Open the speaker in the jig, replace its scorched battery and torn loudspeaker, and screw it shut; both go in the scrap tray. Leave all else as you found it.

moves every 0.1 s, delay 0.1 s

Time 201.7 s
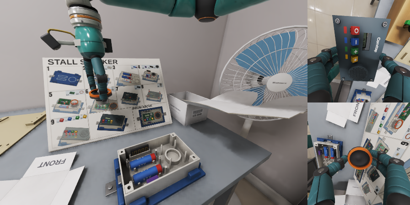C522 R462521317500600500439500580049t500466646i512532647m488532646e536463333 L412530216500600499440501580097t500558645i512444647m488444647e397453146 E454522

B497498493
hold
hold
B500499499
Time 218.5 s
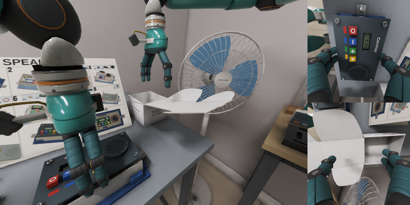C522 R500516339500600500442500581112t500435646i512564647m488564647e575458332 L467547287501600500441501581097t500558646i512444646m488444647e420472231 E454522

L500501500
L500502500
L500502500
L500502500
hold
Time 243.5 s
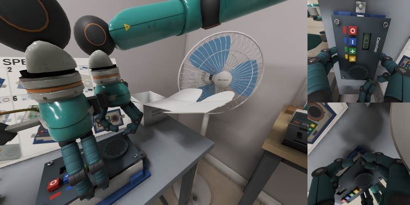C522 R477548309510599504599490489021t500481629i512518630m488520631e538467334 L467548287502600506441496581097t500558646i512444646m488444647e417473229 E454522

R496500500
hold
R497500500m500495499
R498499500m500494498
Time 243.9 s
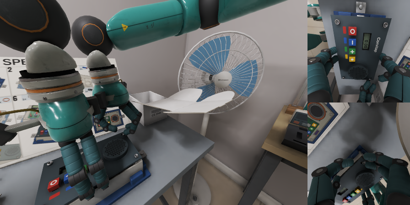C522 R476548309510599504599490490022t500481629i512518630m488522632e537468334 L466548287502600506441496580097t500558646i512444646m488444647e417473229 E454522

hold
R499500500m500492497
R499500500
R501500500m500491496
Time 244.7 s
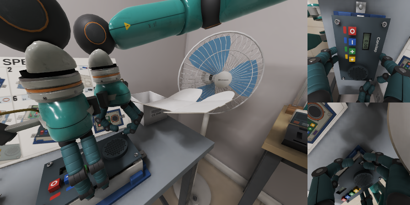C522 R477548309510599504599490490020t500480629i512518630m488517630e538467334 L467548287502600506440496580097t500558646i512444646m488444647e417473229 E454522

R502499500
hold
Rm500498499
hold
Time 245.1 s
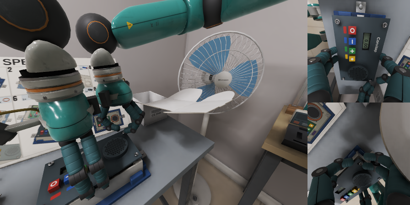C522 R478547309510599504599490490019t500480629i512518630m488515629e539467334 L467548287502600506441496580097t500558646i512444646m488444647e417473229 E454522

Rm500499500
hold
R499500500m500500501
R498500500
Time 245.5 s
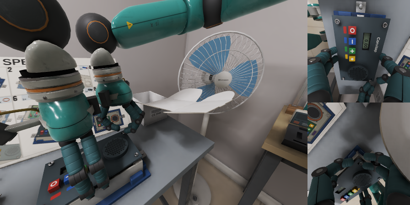C522 R478547309510599504599490490019t500481629i512518630m488515630e539467334 L467548287502600506441496580097t500558646i512444646m488444647e417473229 E454522

R497500500m500501500
R497500500
R497500500
R497500500
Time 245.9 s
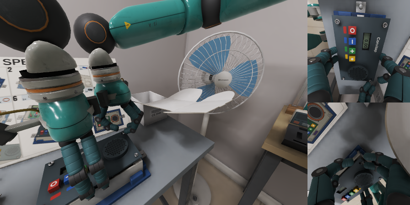C522 R477547309510599504599490489021t500481629i512518630m488519631e538467334 L467548287502600506441496580097t500558646i512444646m488444647e417473229 E454522

hold
hold
hold
Rm500496498
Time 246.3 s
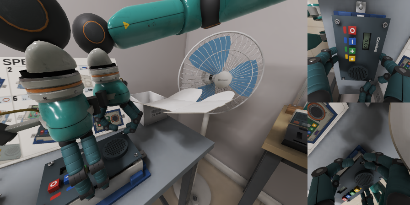C522 R476547309510599504599490490021t500481629i512518630m488520631e537467334 L467548287502600506441496580097t500558646i512444646m488444647e417473229 E454522

hold
hold
R499500499m500495498 L501499500500502500500
hold
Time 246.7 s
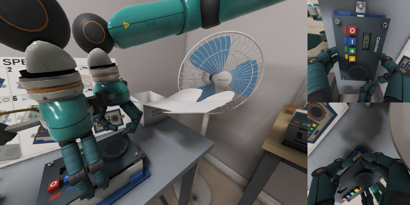C522 R476547309510599504599490490021t500480629i512518630m488520631e537467334 L467548287502600506441496580097t500558646i512444646m488444647e417473229 E454522

R498500500 L501499500500503499500
L502499500
R497499500m500494497
Rm500493497 L503500499501502500500
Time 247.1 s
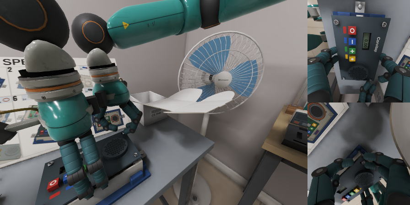C522 R476547309510599504599490490022t500480629i512518630m488520631e537467334 L467548287503600506442497581097t500558646i512444646m488444647e417473229 E454522

hold
Rm500492496
Rm500491496 L502499500
hold
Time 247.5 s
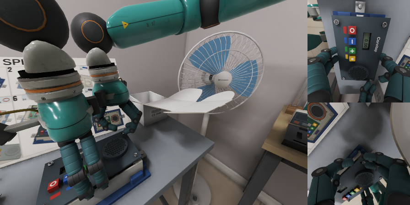C522 R476547309510599504599490490022t500480629i512518630m488521632e537467334 L467548287503600507442496581097t500558645i512444646m488444647e417473228 E454522

Rm500490495
hold
Rm500490495
Rm500490495 L503499499500503499500
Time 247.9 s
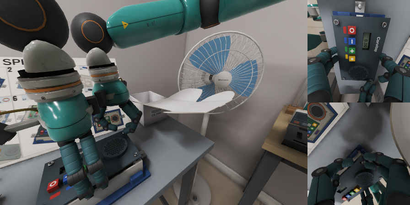C522 R476547309510599504599490490022t500480629i512518630m488520631e537467334 L466548287503600507442496581097t500558645i512444646m488444647e417473228 E454522

R497500500
R496500500m500489495
L503500500500503500500
R496499500 L504500500
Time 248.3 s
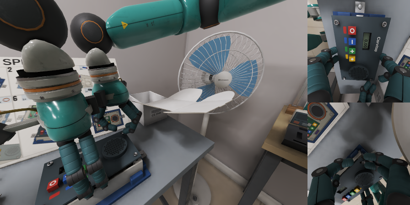C522 R476547309511599504599490490022t500480629i512518630m488520631e537467334 L466548287503600507442497581097t500559645i512444646m488445647e417473228 E454522

R495499500m500488494
hold
hold
R496499499m500486493
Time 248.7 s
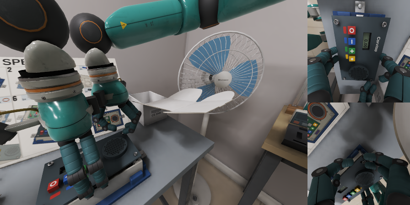C522 R475547309511599504599490490022t500480629i512518630m488521632e536467334 L466548287503600506442497581097t500559645i512444646m488445647e417473228 E454522

Rm500487494
hold
Rm500486493
hold
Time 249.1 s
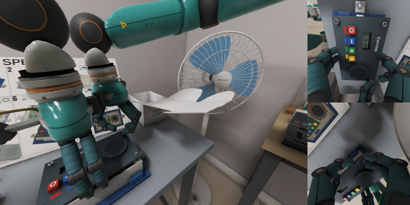C522 R476547309511599504599490490022t500480629i512518630m488521632e536467334 L466548287503600506442497581097t500559645i512444646m488445647e417473228 E454522

Rm500485492
hold
Rm500484492
hold
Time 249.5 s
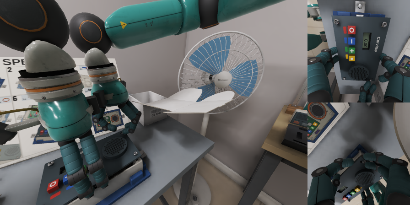C522 R476547309511599504599490490022t500480629i512518630m488521632e536467334 L466548287503600506442497581097t500559645i512444646m488445647e417473228 E454522

Rm500484491
Rm500484491
Rm500483491
Rm500483491
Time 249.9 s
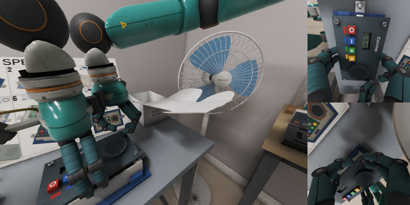C522 R476547309511599504599490490022t500480629i512518630m488520631e536467334 L466548287503600506441497581097t500559645i512445646m488445647e417473228 E454522

R496499500 Li500537498m500532498
R498499500m500483490
R499499501
R501499501 L502500499500503500500
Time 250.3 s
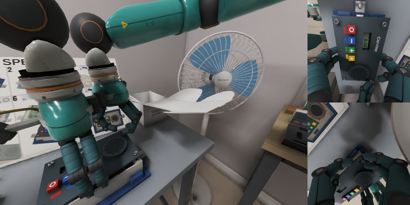C522 R476547309511599504599490490021t500480629i512518630m488518631e537467334 L466548287503600506441497581097t500559645i512445646m488445647e417473229 E454522

R502498501
R502498501 L501500499500502500500
R501499501t500501500m500489493
R500500499m500491494 L501501499
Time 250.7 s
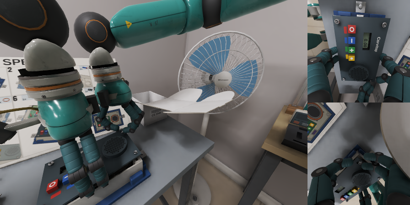C522 R478547309510599504599490490019t500479630i512518630m488513628e538467334 L466548287503600506441497580097t500559645i512445647m488445647e417473228 E454522

R500500498m500492495
R499500497t500502500m500493496
R498500497m500494496
R498500497500500500500t500503499m500495497
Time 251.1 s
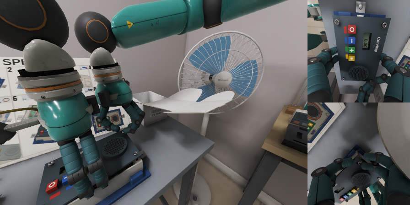C522 R478547308510599504599490489019t500480630i512518630m488513628e539467334 L466548287503600506441497581097t500559645i512445647m488445647e417473228 E454522

Rm500496498
Rm500496498
Rm500497498
Rm500497498
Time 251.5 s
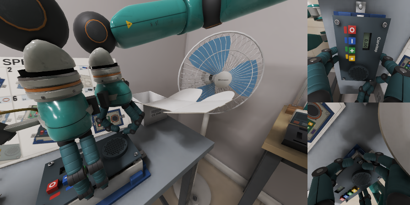C522 R478547308510599504599490489019t500480630i512518630m488514629e538467334 L467548286503600506442497581097t500559645i512445647m488445647e417473228 E454522

Rt500499498i500503500m500501499
R499499498m500502499
R500499498t500498499m500502500 L501500500500501501500
Rt500498500m500504501
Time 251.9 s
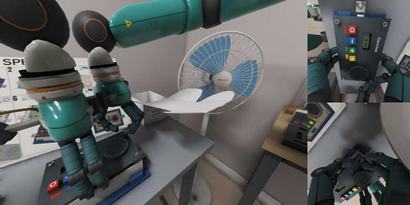C522 R478547307510599504599491489021t500480628i512520630m488516628e538467334 L467548286503600506442497582097t500559645i512445647m488445647e417473229 E454522

R501500499t500498501m500504502
R500500498m500504502
hold
hold
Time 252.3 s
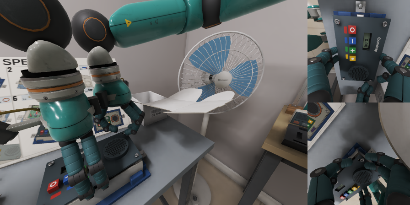C522 R478547307510599504599490489026t500478629i512521630m488520630e538467334 L467548286502600506443497582097t500559645i512445647m488445647e417473229 E454522

hold
hold
L500500500500499500500
hold
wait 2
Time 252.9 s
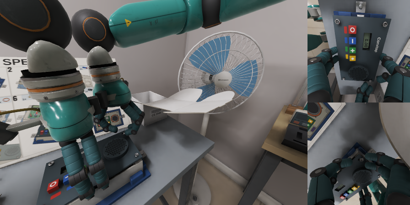C522 R478547307510599504599490489026t500478629i512521630m488521630e538467334 L467548286502600506442497581097t500559645i512445647m488445647e417473229 E454522

L499500499
hold
hold
hold
R500501499 L500500500500500501500
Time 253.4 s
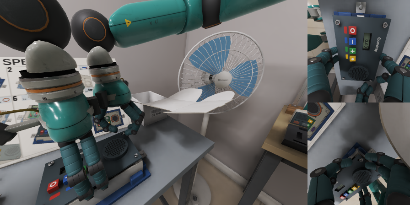C522 R478547307510599504599490489026t500478629i512521630m488521630e538467334 L467548286502600506442497581097t500559645i512445647m488445647e417473229 E454522

R499502499 L500501500499500501500
R499502500 L500501500499500501500
R499502500 L499501500499500501500
L499500500
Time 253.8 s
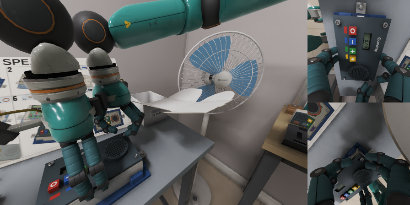C522 R477548307510599504599490489026t500478629i512521630m488521630e538467334 L467549286501600505442497581097t500559645i512445647m488445647e418473229 E454522

hold
hold
R498502500
R497503500
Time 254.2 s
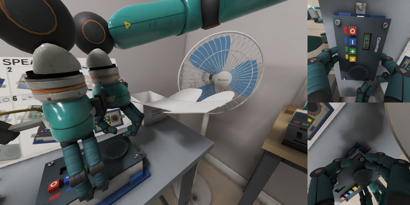C522 R477548307510599504599490489026t500478629i512521630m488521630e537467334 L467549286500600504442497581097t500559645i512445647m488445647e418473230 E454522

R497504499
R498504499 L500501500
R499504500
R500504500
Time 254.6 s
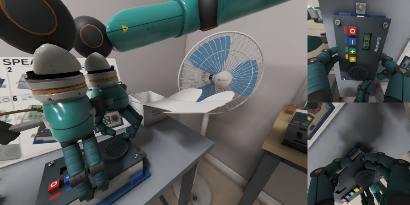C522 R476550306510599504599490489026t500478629i512521630m488521630e536469334 L467549286500600504442497581097t500559645i512445647m488445647e418473230 E454522

R500505500
R500506500
hold
Rm500500503
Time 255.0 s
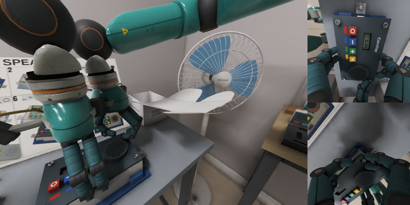C522 R476550306510599504599490489026t500478629i512521630m488521628e536469334 L467549286500600504442497581097t500559645i512445647m488445647e418473230 E454522

Rm500501504 L500501500
R500504501
R500504501m500502505
hold
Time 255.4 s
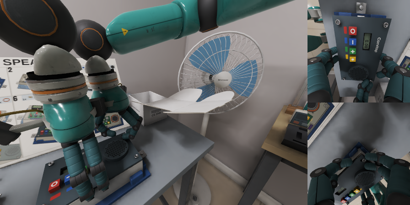C522 R476550306510599503599490489026t500478629i512521630m488520628e536469334 L467549286500600505442497581097t500559645i512445647m488445647e418473230 E454522

Rm500503506
Rm500504506
hold
Rm500505506
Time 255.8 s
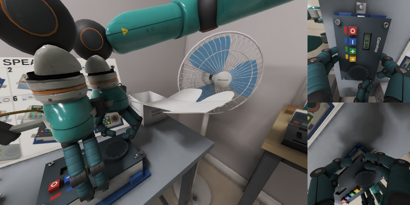C522 R476550306510599503599490489026t500478629i512521630m488519629e536469334 L467549286500600504442497581097t500559645i512445647m488445647e418473230 E454522

Rm500505507
Rm500505507
Rm500505506
hold
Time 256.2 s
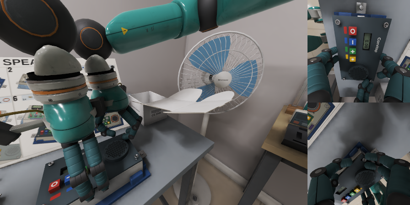C522 R476550306510599503599490489026t500478629i512521630m488520631e536469334 L467549286500600504442497581097t500559645i512445647m488445647e418473230 E454522

Rm500506505
hold
hold
hold
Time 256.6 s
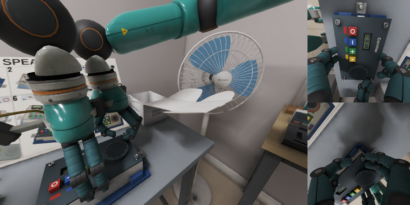C522 R476550306510599503599490489027t500478629i512521630m488521631e536469334 L467549286501600504442497581097t500559645i512445647m488445647e418473230 E454522

R501502500
R501500500
R501499500
R502498500
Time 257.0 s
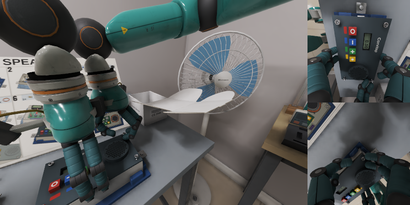C522 R476550306510599503599490489027t500478629i512521630m488522633e536469334 L467549286501600504442497581097t500559645i512445647m488445647e418473230 E454522

Rm500503501
hold
Rm500500498
Rm500497497
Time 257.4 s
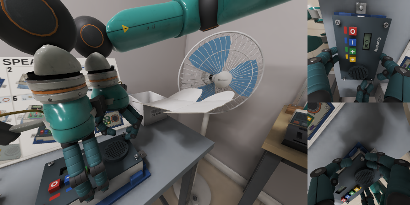C522 R476549306510599504599490489029t500478629i512521630m488525634e536469334 L467549286500600504442497581097t500559645i512445647m488445647e418473230 E454522

Rm500496497
hold
hold
Rm500499499
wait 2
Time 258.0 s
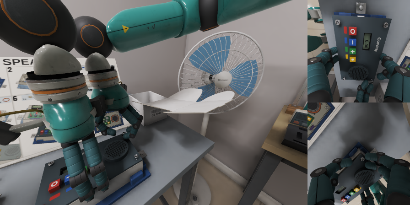C522 R476549306510599504599490489027t500478629i512521630m488521631e536469334 L467549286500600504442497581097t500559645i512445647m488445647e418473230 E454522

R500499501
R501497502
R503496506501500499500e502493500 L499500500501500499500
R505497508501500498500
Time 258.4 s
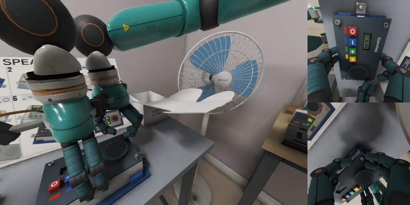C522 R477549307510599504599490489026t500478629i512521630m488521631e537468334 L467549286500600504442497581097t500559645i512445647m488445647e418473230 E454522

R503498510501500498500 L499499500501500499500
R500500511501500498500
R496500512502500498500
R494500510 L500499500500500499500
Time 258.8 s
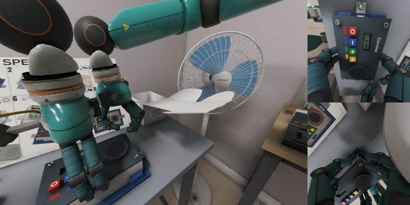C522 R477548312513599506599488489026t500478629i512521630m488521631e537467334 L467549286502600505442496581097t500559645i512445647m488445647e418473229 E454522

R496500505501500499500
hold
R500501500
hold
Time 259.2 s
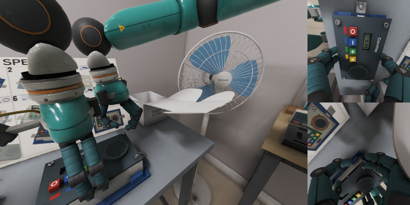C522 R476548314514599507598487489026t500478629i512521630m488521631e536467333 L467549286502600505442497581097t500559645i512445647m488445647e417473229 E454522

hold
hold
hold
R500500500
hold
